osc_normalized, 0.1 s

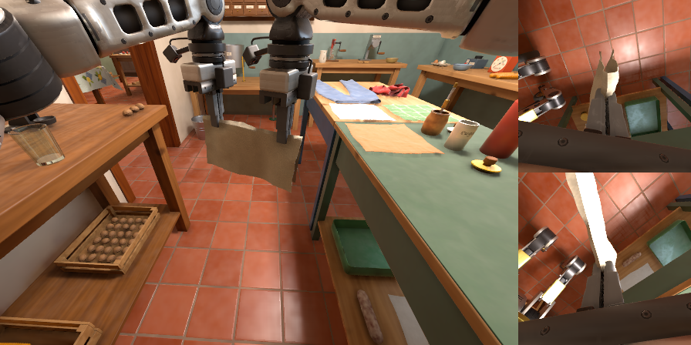R 479 -26 953, 1 0 -100, 89 -46 1, 2. L 558 124 952, 0 0 -100, 89 -46 0, 2. Base. Head 3 36. Camera 127 4 1114, 81 4 -58, 5 -100 0

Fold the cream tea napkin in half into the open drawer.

[0.000, 0.000, 0.000, 0.000, 0.000, 0.000, 1.00, 0.000, 0.000, 0.000, 0.000, 0.000, 0.000, 1.00, -0.046, 0.000, -0.001, 0.000, 0.000]
